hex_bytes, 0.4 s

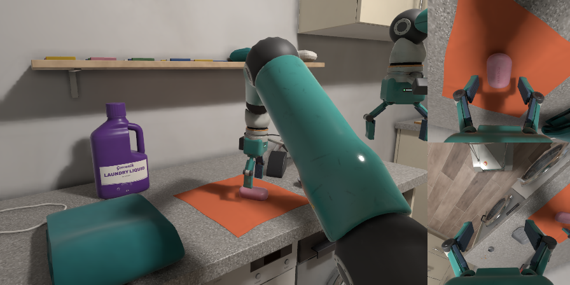R 403 144 618, 0 100 0, -98 0 22, 96. L 111 301 798, -5 100 3, -47 0 -88, 77. Camera 356, -1 22 97, 100 2 0

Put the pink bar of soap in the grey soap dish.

80080080080080080000082580796A80080080039E
